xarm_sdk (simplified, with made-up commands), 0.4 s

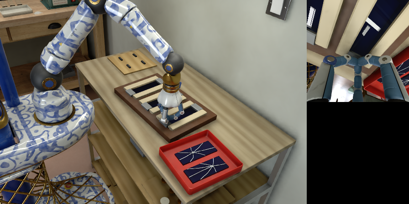R 406 -292 884, 0 1 -100, 2 -100 -1, 0, tips 0 -7 130, 6 3 129, -6 4 130. Base. Camera -147 -930 1592, 48 64 -59, 81 -58 3
arm.set_servo_cartesian([406.0, -291.5, 884.5, -179.5, 0.0, 1.2])
arm.set_gripper_position(0)
arm.move_thumb(0.0, -6.7, 129.8)
arm.move_index(6.2, 3.1, 129.5)
arm.move_middle(-5.7, 3.6, 129.7)
base.move(0.0, 0.0, 0.0)

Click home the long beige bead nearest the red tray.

arm.set_servo_cartesian([471.2, -318.0, 887.9, -179.4, 0.1, 1.2])
arm.set_gripper_position(22)
arm.move_thumb(0.0, -10.1, 132.9)
arm.move_index(8.2, 5.0, 132.5)
arm.move_middle(-8.8, 4.6, 132.8)
base.move(0.0, 0.1, 0.0)
